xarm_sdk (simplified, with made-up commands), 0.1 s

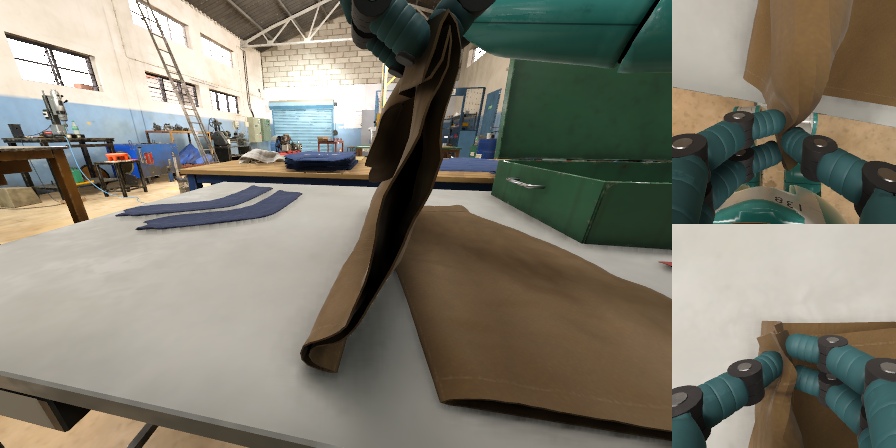R 729 -137 123, 46 16 -87, -10 -97 -23, 1, tips 0 -8 142, 12 9 144, -12 10 144. L 321 -40 214, 1 2 -100, -5 -100 -2, 0, tips 0 7 142, 12 -7 144, -12 -7 144. Base. Head 0 20. Camera 186 0 169, 94 0 -34, 0 -100 0
right.set_servo_cartesian([729.3, -137.5, 122.8, -165.0, -25.4, -12.7])
right.set_gripper_position(4)
right.move_thumb(0.0, -8.4, 142.2)
right.move_index(11.5, 9.0, 143.7)
right.move_middle(-11.5, 9.7, 144.1)
left.set_servo_cartesian([321.5, -39.9, 213.7, -179.1, -0.3, -2.9])
left.set_gripper_position(0)
left.move_thumb(0.0, 6.6, 142.0)
left.move_index(11.5, -7.2, 144.3)
left.move_middle(-11.5, -7.3, 144.3)
base.move(0.0, 0.0, 0.0)
head.move(0.0, 20.0)

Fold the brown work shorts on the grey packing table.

right.set_servo_cartesian([728.3, -140.5, 124.9, -164.4, -25.3, -13.9])
right.set_gripper_position(0)
right.move_thumb(0.0, 13.0, 129.6)
right.move_index(11.5, -7.3, 135.9)
right.move_middle(-11.5, -7.1, 136.7)
left.set_servo_cartesian([322.5, -42.9, 227.7, -179.1, -0.3, -3.4])
left.move_thumb(0.0, -14.2, 129.6)
left.move_index(11.5, 10.5, 135.3)
left.move_middle(-11.5, 8.9, 136.0)
base.move(0.0, 0.1, 0.0)
head.move(0.1, 20.0)
